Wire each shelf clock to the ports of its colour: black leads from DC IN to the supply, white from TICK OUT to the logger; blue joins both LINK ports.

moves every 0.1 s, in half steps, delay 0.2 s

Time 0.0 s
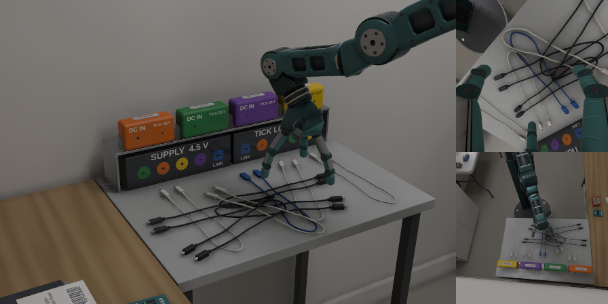C525 R538656573500600500426500567148t500416653i573542653m427542653e571573546

hold
R498502502506502500500
R492504507512504499500
R489504511524508496500
R485500515538514491500
R485496511547520491500
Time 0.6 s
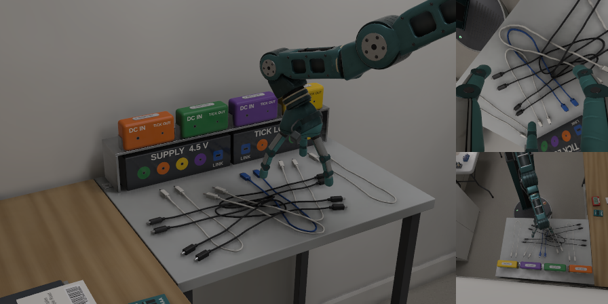C525 R537657575501600509428495569148t500416653i573542653m427542653e571576543

R485488511552524495500
R488482507552526498500
R488476503550526503500
R492468497549526507500
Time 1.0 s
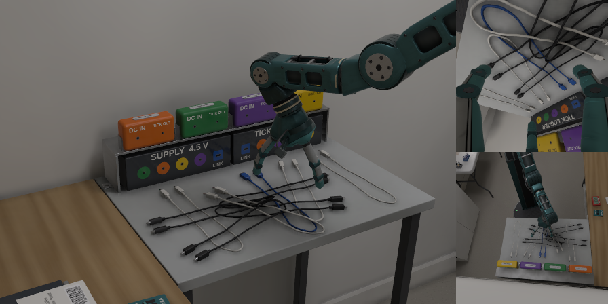C525 R534654578510590542439472575148t500416653i573542653m427542653e572584533

R495462490549528511500
R501458484549530515500
R505454478547532519500
R510452473544532523500
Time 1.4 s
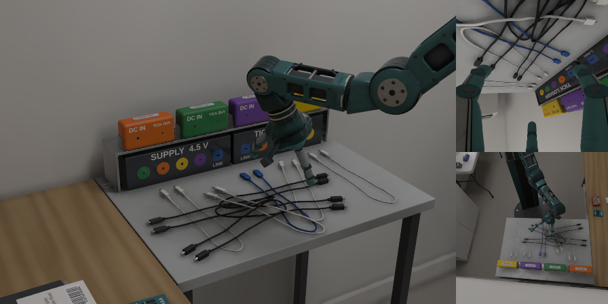C525 R533646577516572568457443570148t500416653i573542653m427542653e576592522

R514452469542532525500
R522452464540532527500
R525450460538534530500
R531452456534534534500
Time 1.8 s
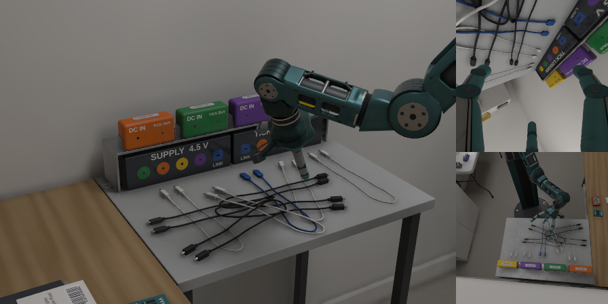C525 R535637572521554581481421558148t500416653i573542653m427542653e581597515

R535456454530534536500
R541458453527534536500
R543460455525532538500
R545462453523532541500
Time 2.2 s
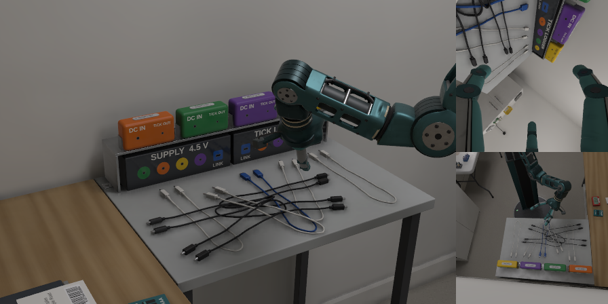C525 R543626562532540586519408536148t500416653i573542653m427542653e591604506

R549466453521532543500
R551468452517532543500
R553472454515532545500
R555474454513532545500
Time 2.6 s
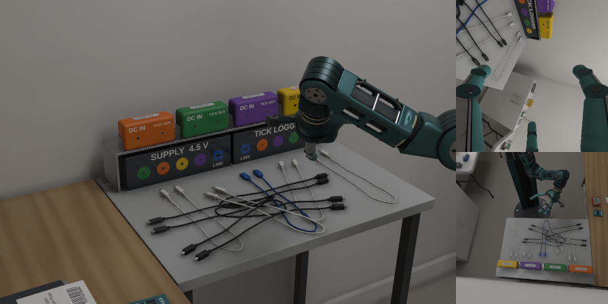C525 R554618552539539584552416515148t500416653i573542653m427542653e600608501

R555476456509532547500
R555478458505532550500
R556480462503530550500
R550484467503528548500
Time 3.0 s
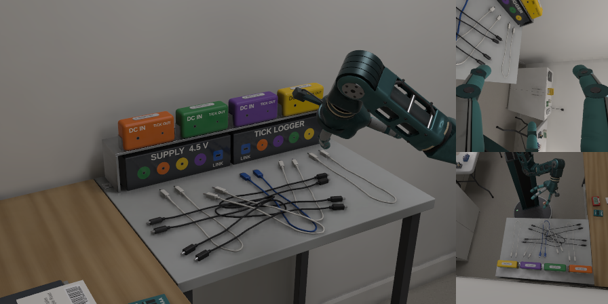C525 R565613543542548577579439495148t500416653i573542653m427542653e611610499

R544486471501526544500
R533490478498520532500
R521492487497512522500
R510496493499506510500
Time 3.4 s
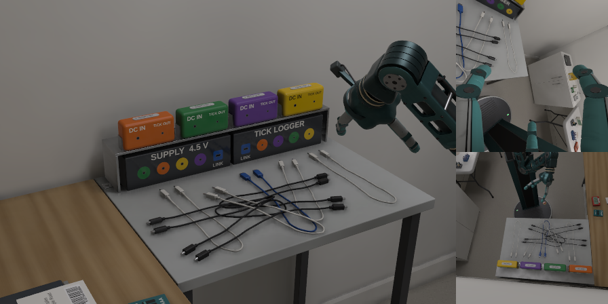C525 R574611536538560570592466479148t500416653i573542653m427542653e619611499

hold
R500500500500502500500
hold
hold
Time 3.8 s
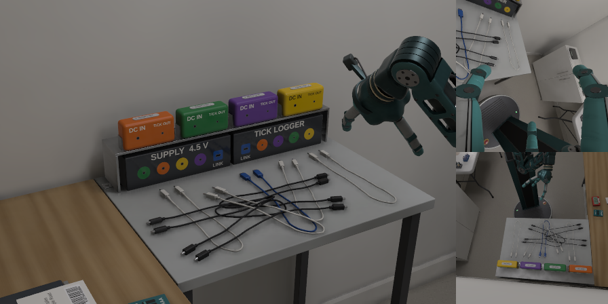C525 R575610535537563569593470477148t500416653i573542653m427542653e621611499

Rt500501500i499499500m501499500
Rt500506500i492495501m508495501
Rt500525506i475486506m525486506
Rt500537507i475486505m525486505
Rt500537505i475486503m525486503
Rt500541497i475486499m525486499
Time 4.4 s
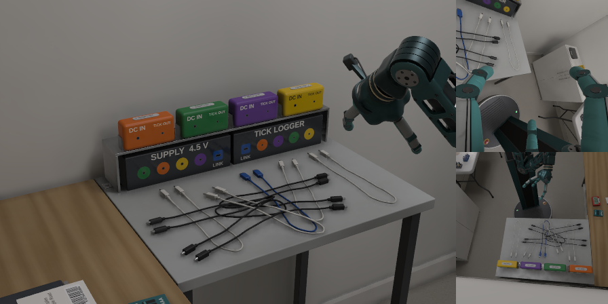C525 R576610535537563569593470477133t500424654i565537654m435537654e621611499

Rt500542488i476486497m524486497
Rt500541482i476486495m524486495
Rt500538475
Rt500531471
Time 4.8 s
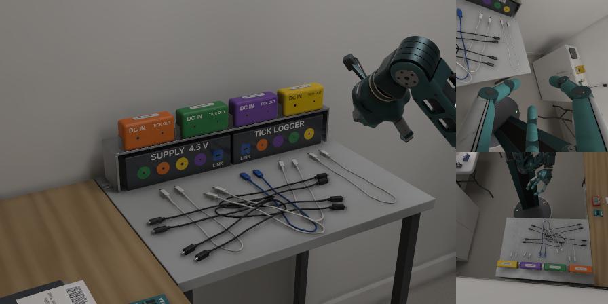C525 R575610535537563569593470477041t500482652i530517656m470517656e620611499

Rt500525475
Rt500519478
Rt500512486
Rt500505489
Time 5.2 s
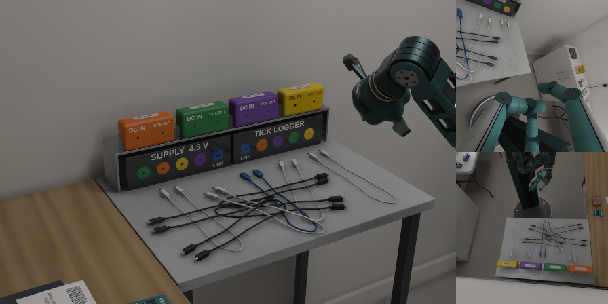C525 R575610535537563569593470477025t500521621i518510653m482510653e620611499

R500492500e502492500
R500482500t500499495e502482500
R500478500t500499496e502476500
R500486500e502484500
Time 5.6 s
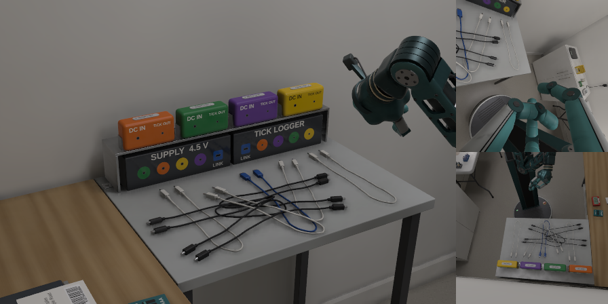C525 R576609535537562569593470477030t500529607i518510653m482510653e620609499

Rt500500498
hold
hold
Rt500500501
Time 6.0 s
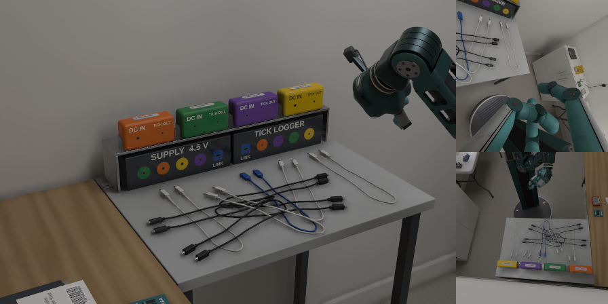C525 R576607535537563569593470477029t500529604i518510653m482510653e621607499

hold
Rt500500502 B501500504
B505500514
Rt500501502 B510500528
R496500500 B514501542
B518501554
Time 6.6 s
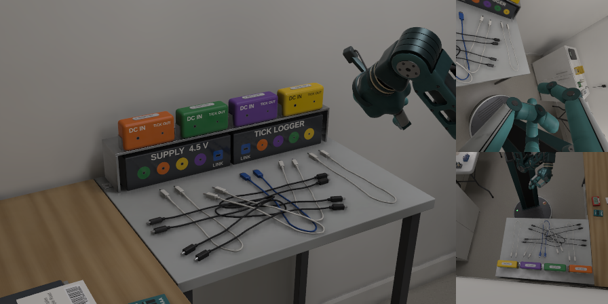C525 R575606535536563569593471478030t500529605i518510653m482510653e620607499

B521501563
B524502570
R500500498 B525502576
R500500498500498500500 B527502579
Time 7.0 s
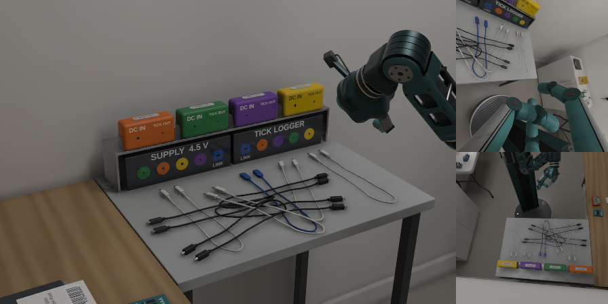C525 R560606528524563574595470494030t500530607i518510653m482510653e610607500

B527502578
B526502578
B524502573
B523502566
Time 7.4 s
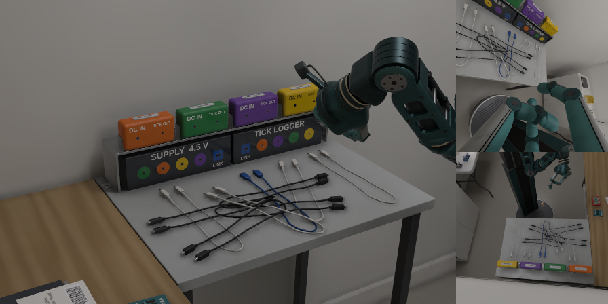C525 R546606517508563578595470514030t500530607i518510653m482510653e601607500

B520501556
B516501546
B511501535
B507501522
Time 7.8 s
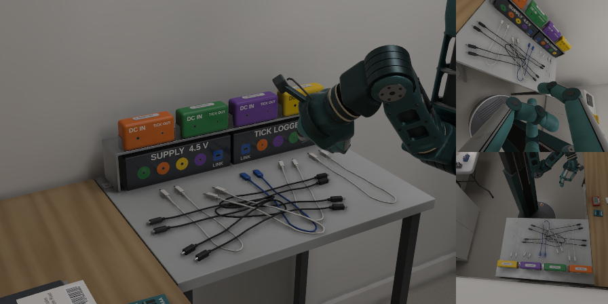C525 R534607504493563578590470532030t500530607i518510653m482510653e592607498

R504498502 B503500507
R504498504500502500500 B504500494
B509500479
B516500464
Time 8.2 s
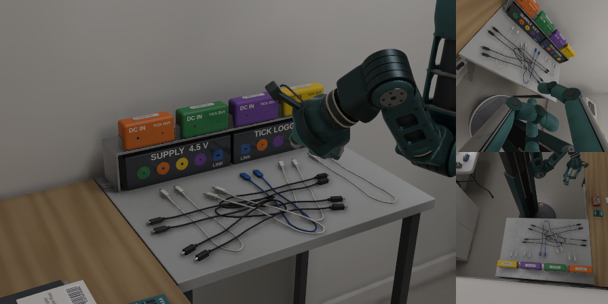C525 R530606499488563577588470538030t500530607i518510653m482510653e588607497

R492502501500500500500 B522499450
B528499439
R494502502 B532498430
B534498424
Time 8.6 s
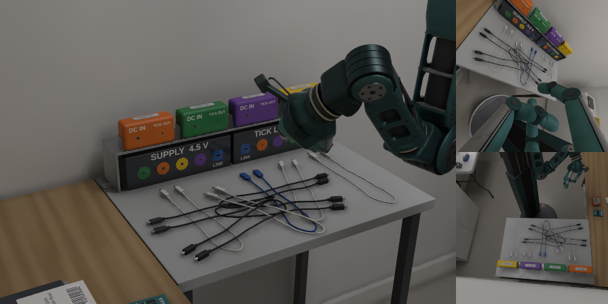C525 R524606508496562578591471528030t500530607i518510653m482510653e580607501

R502500504 B535498420
B536497420
B535497421
B533498427
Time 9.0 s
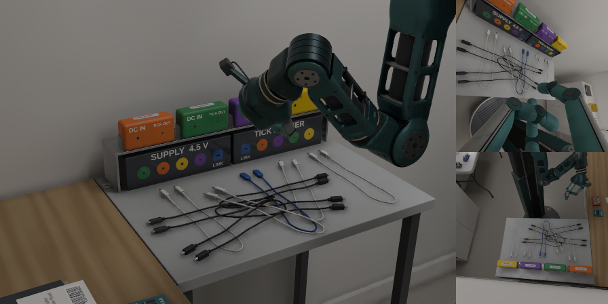C525 R514606530513562577595470508030t500530607i518510653m482510653e567607511

B529498437
B525499446
B519499458
B513499472
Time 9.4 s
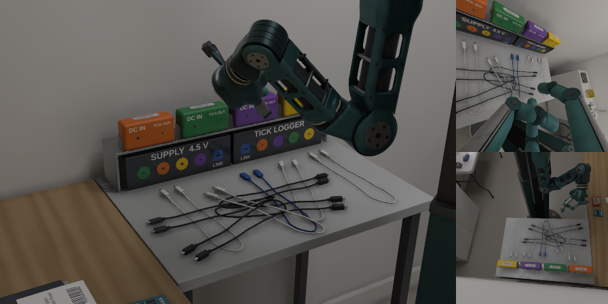C525 R509607551528562573595470489030t500530607i518510653m482510653e558607521

R502498496 B506499487
hold
hold
hold
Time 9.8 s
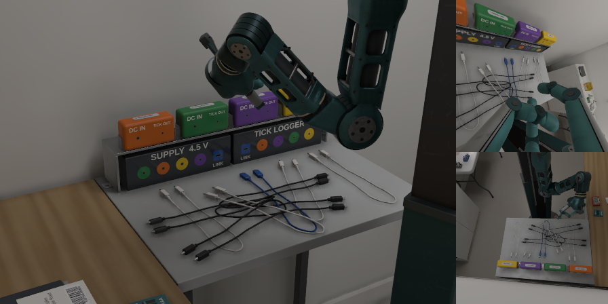C525 R508607559533563570594470482030t500530607i518510653m482510653e556607525

hold
hold
hold
hold
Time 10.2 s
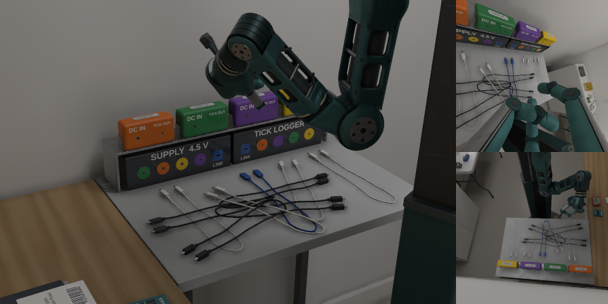C525 R509606558533562571594471482030t500530607i518510653m482510653e556607524

R500500498
hold
hold
R507498508499498492500 B500500500
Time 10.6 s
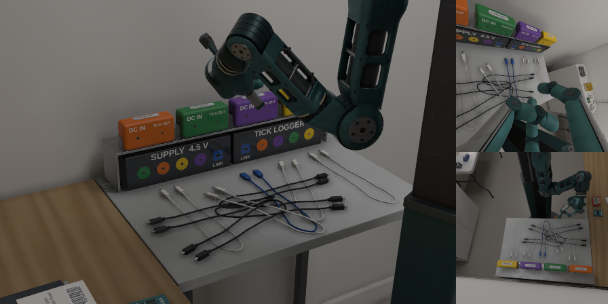C525 R508606558533562571594470482030t500530607i518510653m482510653e556607524

R513494519497494482500
R515486539498484472500
R510478557500474464500
R501472574503464460500
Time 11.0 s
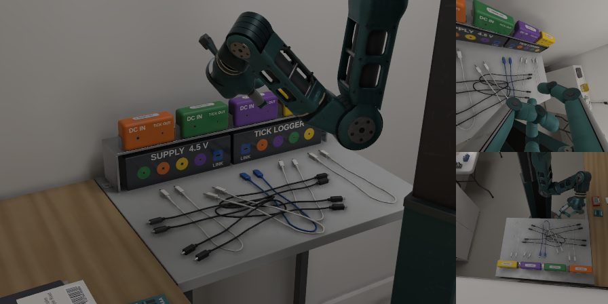C525 R510606560535561571592465484030t500530607i518510653m482510653e555607524

R492468585505456462500
R488470587506452464500
R486472585508452463500
R483476581508450463500
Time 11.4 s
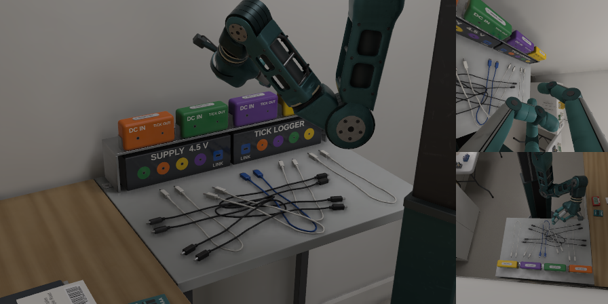C525 R510599577530549581579439507030t500530607i518510653m482510653e552607526

R483480577508450465500
R483488571508450465500
R482496567508452467500
R484508561506452468500
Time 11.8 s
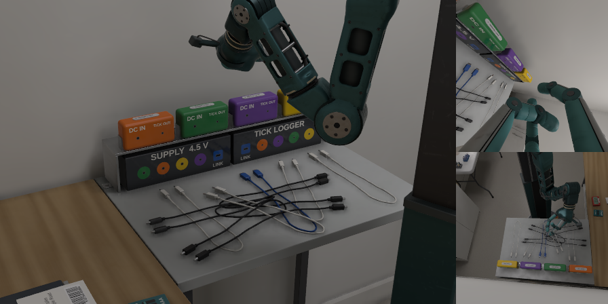C525 R507595592514541590558423526030t500530607i518510653m482510653e550607529

R486518557502452466500
R488532553498452466500
R489548551494450466500
R495570542488452467500
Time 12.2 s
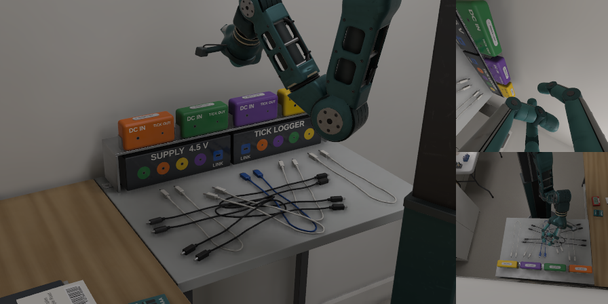C525 R503596605492537593527411538030t500530607i518510653m482510653e550607532

R500590532480456467500
R507610518474460470500
R512624505468466472500
R519632489462474474500
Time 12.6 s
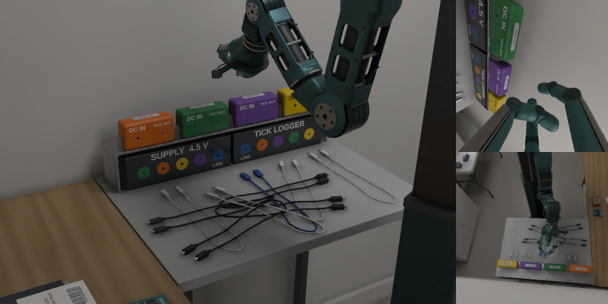C525 R501613614470552580487415550030t500530607i518510653m482510653e551606536

R524630476460480479500
R528622466463486480500
R529612460467492480500
R527602458471496484500
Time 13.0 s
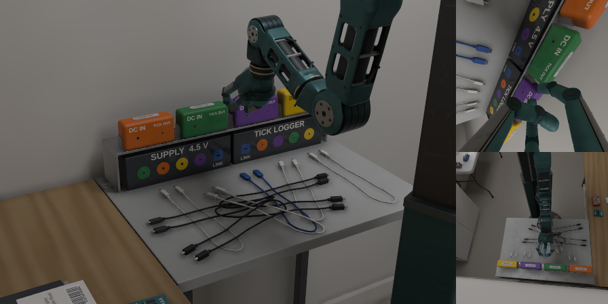C525 R505641611468575558464434566030t500530607i518510653m482510653e552606537

R524590462477498488500
R516570477485500491500
R507546491
R500522500
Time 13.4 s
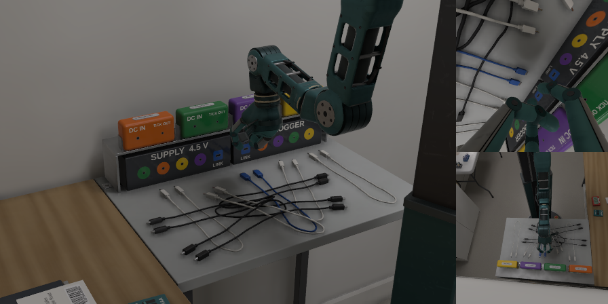C525 R510660603474587542456450575030t500530607i518510653m482510653e553606537

hold
hold
hold
R500500500
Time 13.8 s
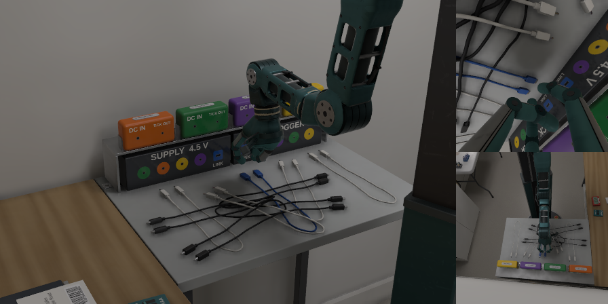C525 R511666602476588540455453576030t500530607i518510653m482510653e552606537

hold
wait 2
R500518502
R502536502
R502546502
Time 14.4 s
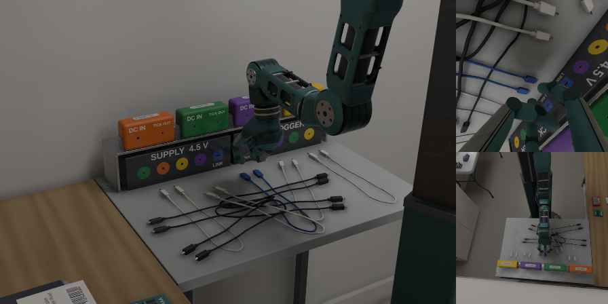C525 R511667602476588540455453576030t500530607i518510653m482510653e552606537

R500544502
R500538502
R500530500
R500516500
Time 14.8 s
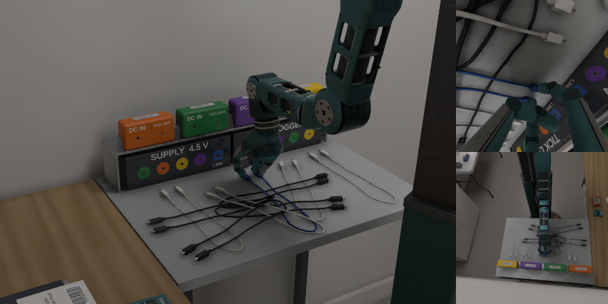C525 R511677603476588540455453576030t500530607i518510653m482510653e552606538

hold
R500500500
hold
Ri491495500m509495500
Ri483490494m517490494
Ri483490493m517490493
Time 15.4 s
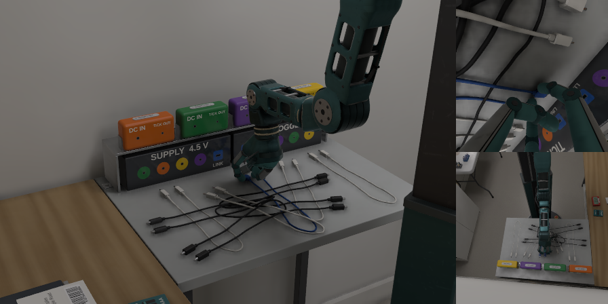C525 R511679603476588540455453576030t500530607i517510653m483510653e552606538

Ri480488487m520488487
Ri480488487m521488486
hold
Rm520489487
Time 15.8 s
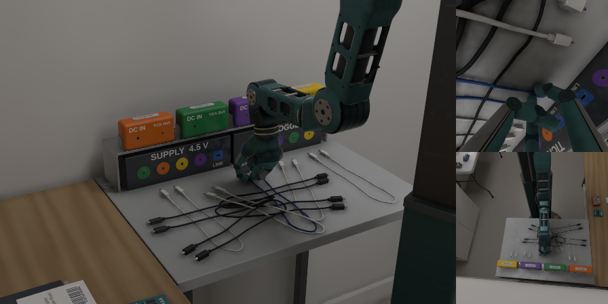C525 R511679603476588540455453576021t500530607i512507653m488507653e552606538

hold
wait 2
R504484494502500500500
R505464490
R501440490
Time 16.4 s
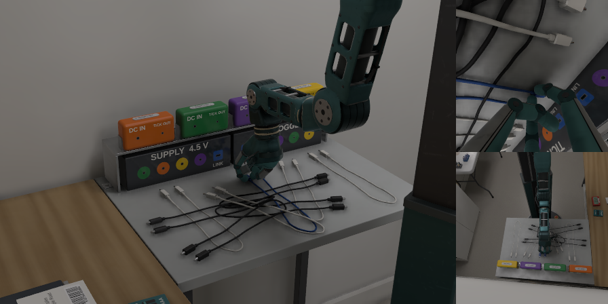C525 R511678603476588540455453576021t500530607i512507653m488507653e552606537

R490426495500502502500
R462438501
R438466504
R437504518
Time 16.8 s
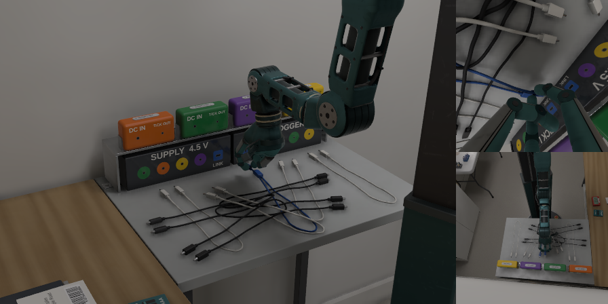C525 R510666601476588541456452576021t500530607i512507653m488507653e552606536

R454532531
R472536534498502500500
R482524529
R491510517500500500500
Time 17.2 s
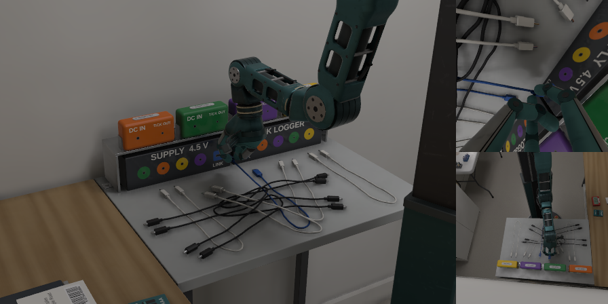C525 R500667604476588541456452576021t500530607i512507653m488507653e547605542

hold
hold
hold
hold
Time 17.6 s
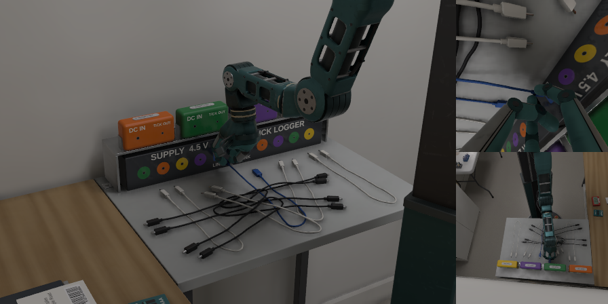C525 R498670608477588541456453577021t500530607i512507653m488507653e544603546

hold
R498498506500504500500
R497498510502508498500
R493498513
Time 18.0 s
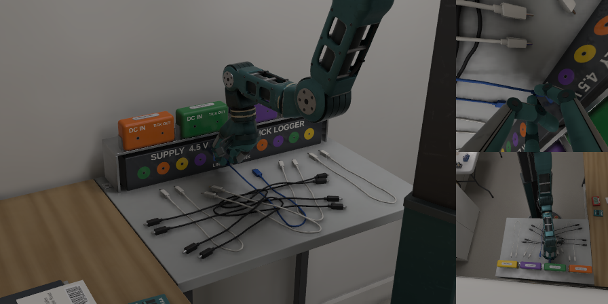C525 R498670608477588541457453577021t500530607i512507653m488507653e544603546

R495500508
R496500506
hold
hold
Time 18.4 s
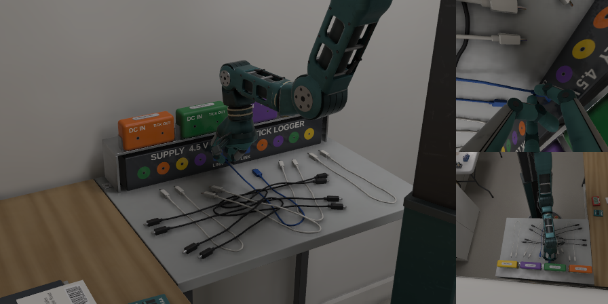C525 R497669610479588543459453578021t500530607i512507653m488507653e542602548

hold
R498498502
R494498504
R494498506
R495498508
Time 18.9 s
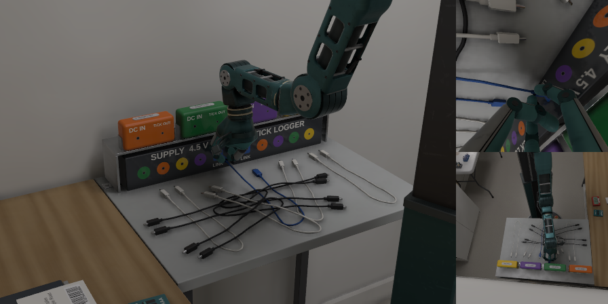C525 R496669611479588542459453578021t500530607i512507653m488507653e542602549

R493498513
R491496515
hold
hold
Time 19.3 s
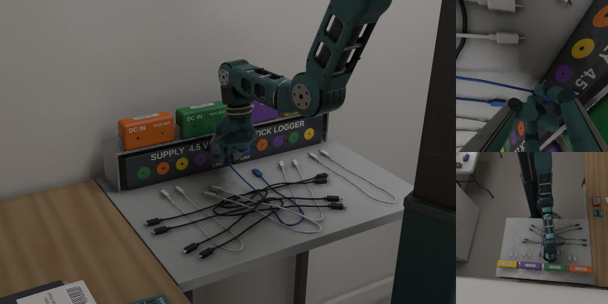C525 R495669612479588543459452578012t500530607i506503649m495503649e541602550

R500502500
hold
hold
hold
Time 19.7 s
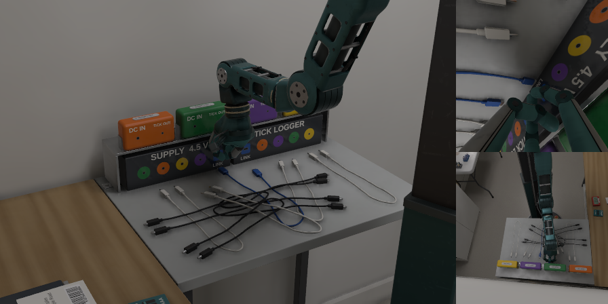C525 R495669613479588543459453578012t500530607i506503649m495503649e540601550

hold
Ri512507503m488507503
Ri514508503m486508503
Rt500499499i514508503m486508503
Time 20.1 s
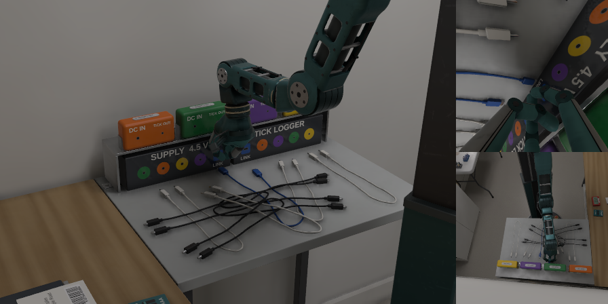C525 R495669613479588543459453578013t500530607i506504649m494503649e540601550

Rm491505502
hold
hold
Rt500500501
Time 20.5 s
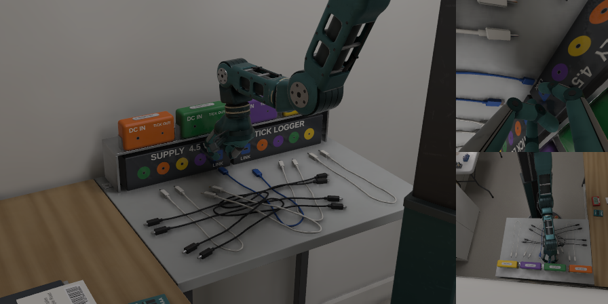C525 R495669613479588543459452578033t500529606i520512652m480511652e540601550

hold
hold
Ri499499500m501499500
hold
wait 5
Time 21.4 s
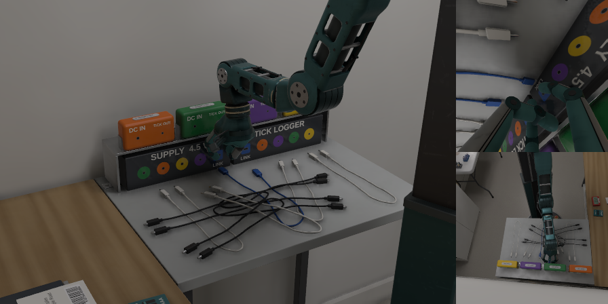C525 R495669613479588543459453578032t500529607i519511652m481511652e540601550

hold
hold
R504482494
R509468485500498500500
R511480487498492500500
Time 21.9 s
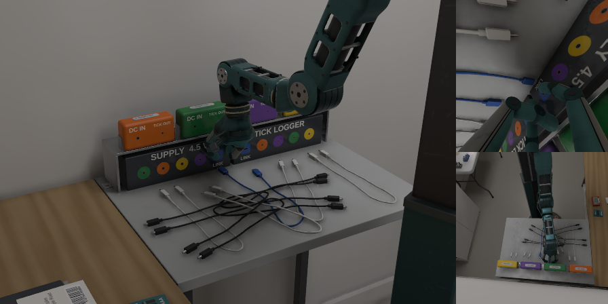C525 R495668612479588543459453578032t500529607i519511652m481511652e541602550

R510502495498486502500
R506508502
R502504502500496500500
hold
